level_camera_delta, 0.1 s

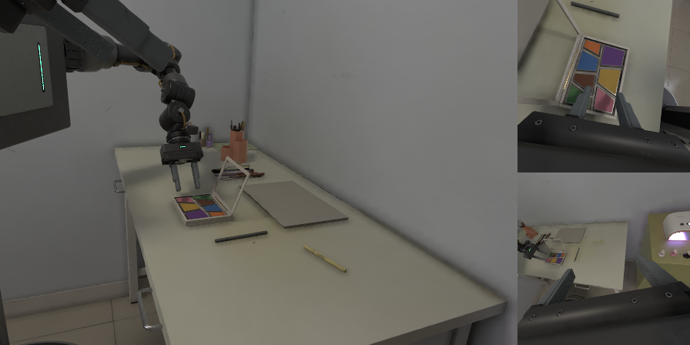R -124 3 364, 61 56 56, 67 1 -74, 110. L -177 361 997, 28 82 -50, -89 3 -45, 44. Camera 420, 2 30 95, 100 -6 0

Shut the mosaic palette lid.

R500500499500500500500 L526463496504476508500
